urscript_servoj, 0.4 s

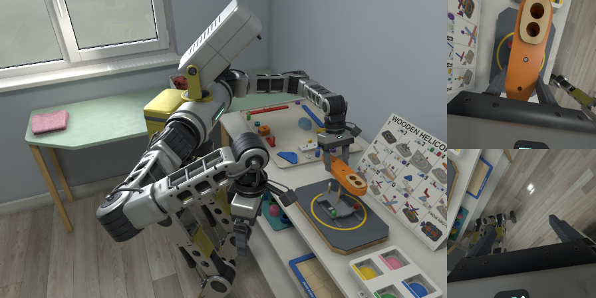R joints 132 82 -103 110 106 -115 30, 331 -399 340, 0 0 -100, 0 -100 0, 110. L joints 81 36 -77 98 81 -81 9, 497 91 196, 19 -24 -95, -78 -63 0, 58. Torso joints 395. Base. Camera 476 -904 917, -30 77 -57, 94 34 -4
servoj([2.2954, 1.4371, -1.7952, 1.9195, 1.8438, -1.9987, 0.5317]) # right
rq_move(0) # right
servoj([1.4114, 0.6215, -1.3376, 1.7048, 1.4096, -1.4189, 0.1650]) # left
rq_move(122) # left
set_torso([0.395])
set_base([0.000, 0.000, 0.0000])

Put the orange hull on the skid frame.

servoj([1.3735, 0.6249, -1.3518, 1.7063, 1.3753, -1.3831, 0.1621]) # left
rq_move(145) # left
set_base([0.000, 0.000, 0.0003])
